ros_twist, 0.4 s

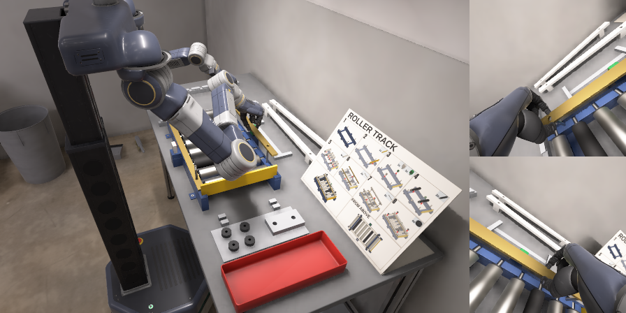R 444 -27 137, 2 1 -100, 100 -3 2, 4, tips 15 39 123, 15 71 125, 7 45 62, -10 42 56, -22 41 51. L 449 230 138, 3 0 -100, -100 2 -3, 6, tips 15 -34 124, 16 -65 125, 6 -45 63, -11 -43 56, -22 -42 51. Base. Camera 15 -963 794, 28 74 -61, 93 -37 -1

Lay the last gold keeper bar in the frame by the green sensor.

right_twist: {linear: {x: 0.001, y: -0.001, z: -0.025}, angular: {x: 0.00, y: 0.00, z: 0.00}}
right_gripper: {position: 0.000}
right_thumb: {thumb_x: 0.000, thumb_y: 0.000, thumb_z: 0.000}
right_index: {index_x: 0.000, index_y: 0.000, index_z: 0.000}
right_middle: {middle_x: 0.000, middle_y: 0.000, middle_z: 0.000}
right_ring: {ring_x: 0.000, ring_y: 0.000, ring_z: 0.000}
right_little: {little_x: 0.000, little_y: 0.000, little_z: 0.000}
left_twist: {linear: {x: 0.000, y: -0.001, z: -0.024}, angular: {x: 0.00, y: 0.00, z: 0.00}}
left_gripper: {position: 0.000}
left_thumb: {thumb_x: 0.000, thumb_y: 0.000, thumb_z: 0.000}
left_index: {index_x: 0.000, index_y: 0.000, index_z: 0.000}
left_middle: {middle_x: 0.000, middle_y: 0.000, middle_z: 0.000}
left_ring: {ring_x: 0.000, ring_y: 0.000, ring_z: 0.000}
left_little: {little_x: 0.000, little_y: 0.000, little_z: 0.000}
cmd_vel: {linear: {x: 0.000, y: 0.000}, angular: {z: 0.000}}
